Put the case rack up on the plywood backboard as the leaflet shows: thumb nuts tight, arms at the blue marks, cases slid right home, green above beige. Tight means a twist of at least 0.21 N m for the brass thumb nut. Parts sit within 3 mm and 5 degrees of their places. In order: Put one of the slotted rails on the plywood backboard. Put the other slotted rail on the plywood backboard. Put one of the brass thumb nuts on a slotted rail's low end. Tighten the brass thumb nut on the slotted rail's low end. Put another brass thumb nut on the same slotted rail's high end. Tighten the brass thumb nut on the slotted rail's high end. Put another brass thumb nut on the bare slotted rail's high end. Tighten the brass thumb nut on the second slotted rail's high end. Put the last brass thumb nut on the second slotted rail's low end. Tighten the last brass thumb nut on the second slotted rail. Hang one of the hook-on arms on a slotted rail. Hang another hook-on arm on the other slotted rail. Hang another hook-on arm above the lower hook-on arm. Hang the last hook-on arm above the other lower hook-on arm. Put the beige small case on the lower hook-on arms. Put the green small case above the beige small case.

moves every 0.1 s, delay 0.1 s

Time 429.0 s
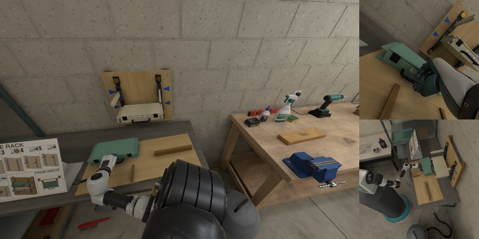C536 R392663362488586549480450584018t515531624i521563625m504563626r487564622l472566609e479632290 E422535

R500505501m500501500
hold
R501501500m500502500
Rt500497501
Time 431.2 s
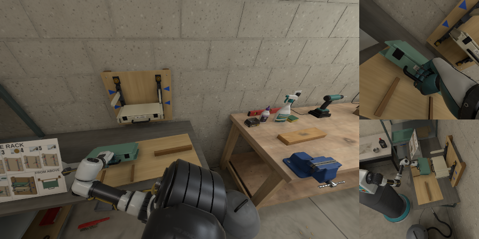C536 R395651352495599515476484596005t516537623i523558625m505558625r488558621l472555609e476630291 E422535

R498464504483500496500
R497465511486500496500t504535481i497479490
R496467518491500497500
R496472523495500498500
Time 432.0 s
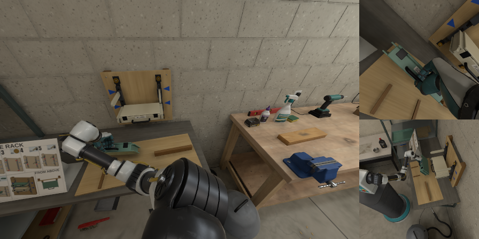C536 R392630364503599490476511596004t516540622i516560625m504559626r488557621l472555609e462615311 E422535

R493488530504500501500
R493491531505500501500t501529484i501475488m500488494r500495498
R493493531506500502500
R494495527506500502500
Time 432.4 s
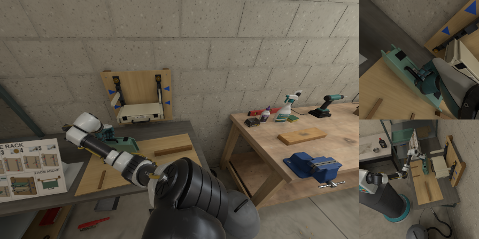C536 R388627377502600494476506597001t518542622i519559625m505557625r488556621l472555609e458608316 E422535

R496496520505500502500
R498495511504500501500
Rt500527486i501478490m500494497l500499500
hold
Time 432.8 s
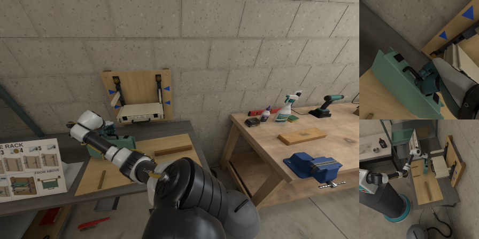C536 R387627385500600500476500597000t517544621i518557624m505553623r488554620l472555609e457604318 E422535

hold
Rt499526486i498480491m500494498r500496498l501497499
hold
hold
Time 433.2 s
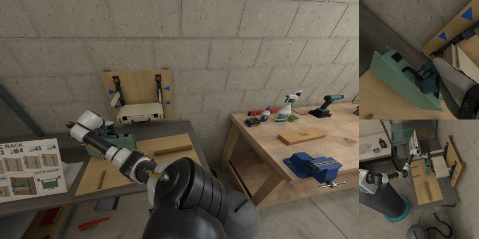C536 R387627385500600500476500597000t516545621i520555624m504552623r487555620l472555609e457604318 E422535

Rt500525487i501477490r501496499
R501495498i502476489r501498499
hold
Rt500527485r500497499
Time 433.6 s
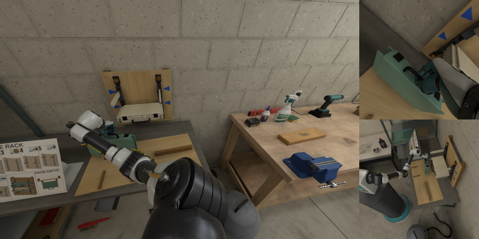C536 R387627385500600500476500597000t516544622i520555624m504551623r488554620l473553609e457604318 E422535

Ri499479490
hold
hold
R501498499
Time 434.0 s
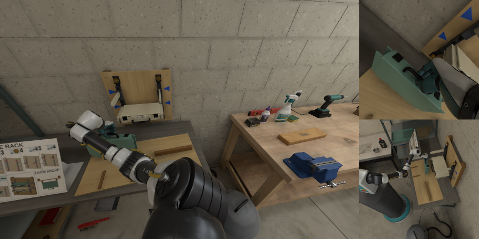C536 R387627385500600500476500597000t516545622i521555625m504551623r487554620l473554609e457604318 E422535

R501500499
R501501498
R501501498
R502501498
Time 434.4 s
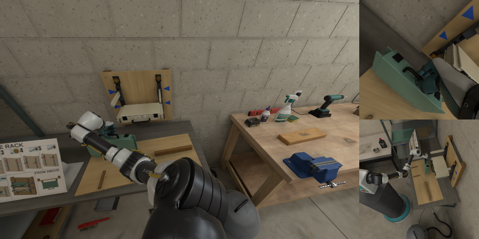C536 R386628385500600500476500597000t516545622i521555625m504551623r487553620l473554609e457605318 E422535

R502501499
R501496499
Rt500527486m500497499r501497499l500498499
Rm501494497
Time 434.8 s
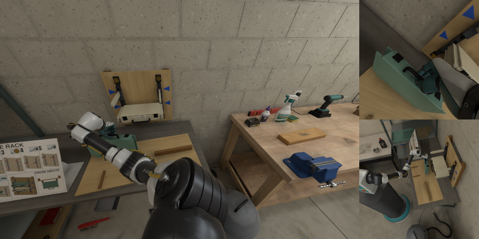C536 R386629386500600500476500597000t515545622i521554624m504550623r488553620l473553609e457605318 E422535

hold
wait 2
R501497498t499516493i500489496m500497498r500498499l500499500
Rt500501500i500499500m500499500r500499500l500499500
Rt500498500i500502500m500502500r500502500l500502500
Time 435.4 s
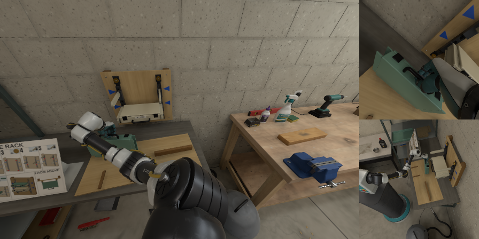C536 R386629385500600500476500597000t516545622i521555625m505550623r488552620l473553609e457605318 E422535

Rt499497500i500504500m500504500r500503500l500504500
Rt499492500i500508500m500509500r500511500l499513500
Rt499477501i500521500m500521501r500522501l499523501
Rt500464501i499525501m499531502r500528502l499527502
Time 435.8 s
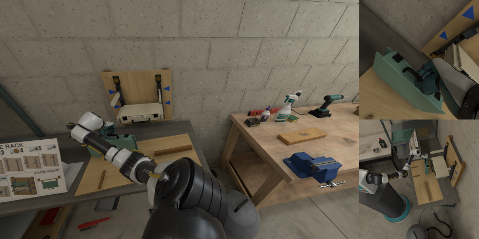C536 R386628385500600500476500597002t516540623i521559625m505555623r488557620l473558609e456605318 E422535

Rt500448497i500532501m499540501r500534501l498529498
Rt500457495i500528499m499529501r500527501l500522494
Rt500480497m500518500r500517500l502515494
Rt500499500m500510499r500510499l501510495
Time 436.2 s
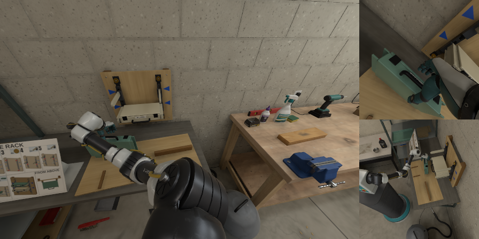C536 R386628386500600500476500597093t516488623i521596626m504596626r488595623l471593608e456605318 E422535

Ri500503499r500507499l500506497
Ri500502500l499503498
hold
Ri500501500l500502499
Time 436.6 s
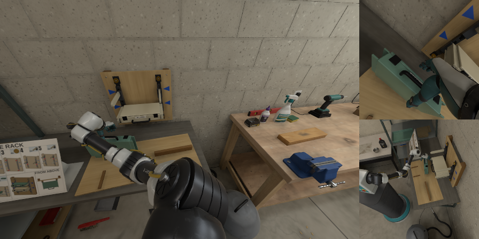C536 R386628386500600500476500597096t516487622i521604624m504606625r488606622l472603603e456605318 E422535

Ri500501500
hold
hold
hold
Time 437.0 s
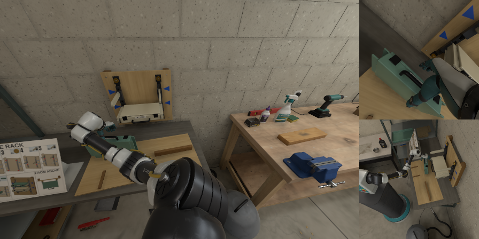C536 R386628385500600500476500597096t516487623i521605624m504606625r488606622l472604602e456605318 E422535

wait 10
R502500499500504500500t499511502i500490501m500489501r500491500l500493504
R502501499500507500500i500488501m500487501r500488500l500491505
R501501499500509500500i500492500m500489500r500489500l500491505
R500501499500509500500t500505500i500497499r500496500l500496502
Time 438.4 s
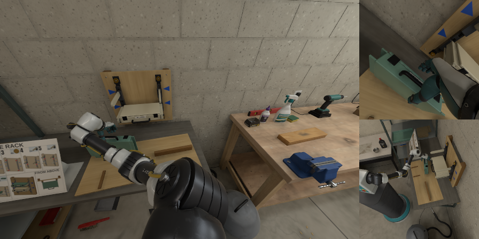C536 R387629386500600500482500598083t515496624i521594626m504595626r488597622l472597606e456604317 E422535

R501503499500509500500t500501500i500501500m500501500r500498500l500498501
R502506499500509500500t500508501i500495501m500498500
R501511499t500501500i500498500m499500500
R501515499t500507501i500495500m500497500
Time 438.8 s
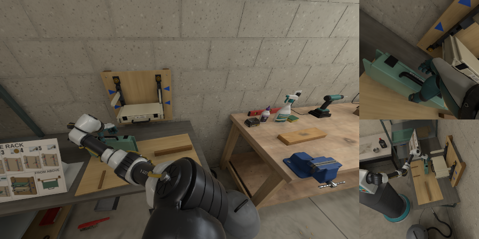C536 R387632386500600500494500600075t515502625i521592626m504593625r488594622l472594607e453603316 E422535

R501518499t501512500i500493500m500496500
R501517499t500501499i500496500m500495500r500496500l500496502
R501511499t500499499i500496500m500495500
R501505499t500500499i500496500m500495500r500496500l500496501
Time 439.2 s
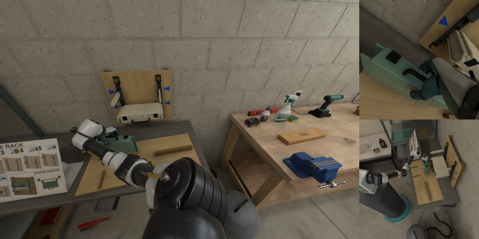C536 R386639386500600500494500600064t515508625i521586626m504588625r488592622l472592608e453604315 E422535

Ri500496500m500495500r499496500l500494501
R502499498500501500500t500504500i500496500m500495500r499496500l500494500
Rt500505500i500495500m500495500r500496500l500495500
Rt500505500i500495500m500495500r500495500l500496500
